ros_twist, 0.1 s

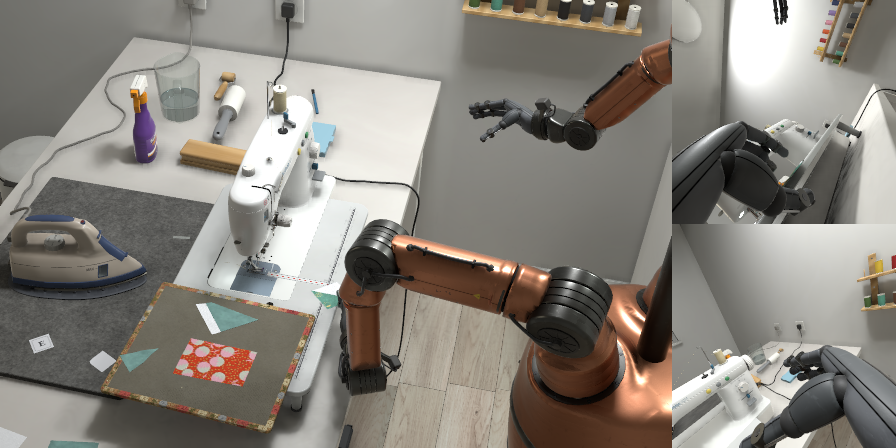R 553 -62 1111, 41 83 -37, 90 -43 5, 81, tips 13 -10 103, 18 89 104, 3 90 105, -11 90 102. L 503 276 816, 83 -18 -52, -43 38 -82, 29, tips 13 -11 105, 12 -68 105, 5 -36 62, -8 -34 55. Camera -719 1110 2244, 64 -42 -64, -53 -85 3

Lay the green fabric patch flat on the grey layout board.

right_twist: {linear: {x: 0.000, y: 0.000, z: 0.000}, angular: {x: 0.00, y: 0.00, z: 0.00}}
right_gripper: {position: 0.081}
right_thumb: {thumb_x: 0.000, thumb_y: 0.000, thumb_z: 0.000}
right_index: {index_x: 0.000, index_y: 0.000, index_z: 0.000}
right_middle: {middle_x: 0.000, middle_y: 0.000, middle_z: 0.000}
right_ring: {ring_x: 0.000, ring_y: 0.000, ring_z: 0.000}
left_twist: {linear: {x: 0.006, y: -0.005, z: -0.002}, angular: {x: 0.00, y: 0.00, z: 0.00}}
left_gripper: {position: 0.029}
left_thumb: {thumb_x: 0.000, thumb_y: 0.000, thumb_z: 0.000}
left_index: {index_x: 0.000, index_y: 0.000, index_z: 0.000}
left_middle: {middle_x: 0.000, middle_y: 0.000, middle_z: 0.000}
left_ring: {ring_x: 0.000, ring_y: 0.000, ring_z: 0.000}
